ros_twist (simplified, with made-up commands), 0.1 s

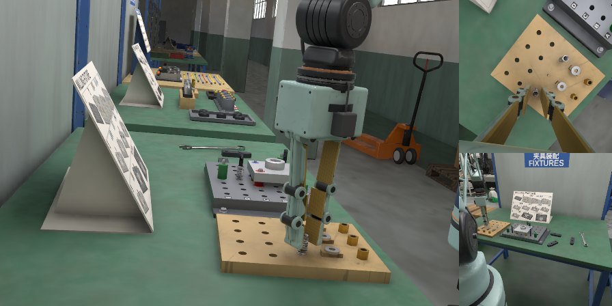R 709 495 49, 0 0 -100, -87 -50 1, 30. Camera 944 1317 351, -12 -97 -22, -99 10 10

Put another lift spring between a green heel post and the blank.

twist: {linear: {x: -0.003, y: 0.001, z: -0.013}, angular: {x: 0.00, y: 0.00, z: 0.00}}
gripper: {position: 0.030}
